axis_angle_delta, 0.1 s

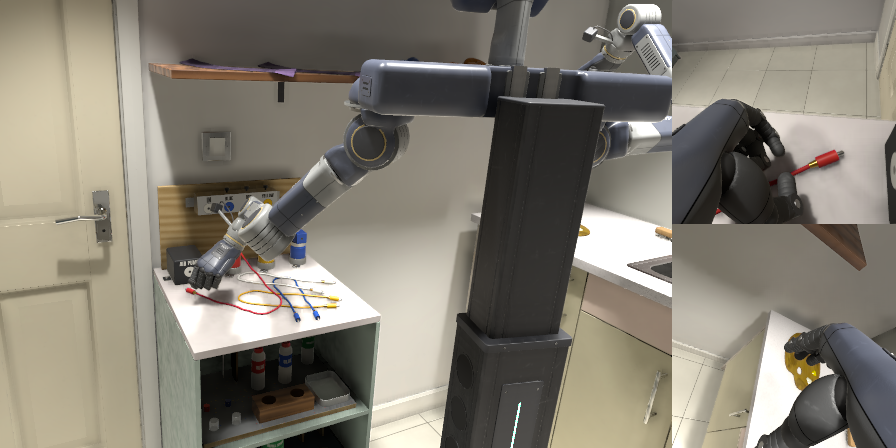R 373 -438 538, 0 0 -100, 100 0 0, 96, tips 15 -12 123, 21 106 124, 4 106 125, -13 107 122, -28 104 102. L 469 528 34, 29 22 -93, 72 -69 6, 9, tips 17 -30 106, 18 -64 108, 6 -44 74, -10 -41 66, -21 -39 59. Base. Camera -857 519 640, 92 -24 -31, -23 -97 6

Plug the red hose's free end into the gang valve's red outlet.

right position: 0.0 0.0 0.0
left position: 0.0 0.0 -0.1; rotation: -0.19 0.48 0.86 0.1; gripper: 0.9; thumb: 0.0 0.0 0.0; index: 0.0 0.0 0.0; middle: 0.0 0.0 0.0; ring: 0.0 0.0 -0.1; little: 0.0 0.0 -0.1
